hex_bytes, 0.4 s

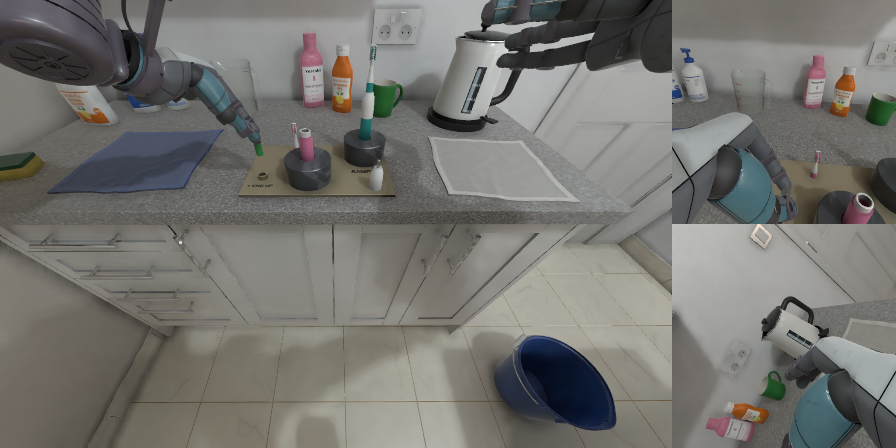R 227 44 383, -73 17 67, 68 33 66, 119, tips 21 -14 152, 30 130 154, 6 130 155. L -162 190 419, 51 84 20, 35 1 -94, 0, tips 21 -43 153, 24 -72 155, 9 -55 79. Base. Camera 307, 0 73 68, 100 0 0

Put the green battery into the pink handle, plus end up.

800800800800800800000800800800800800800800800800BC78D66AD7D681F7E2FEE800800800800800800800800800800800800
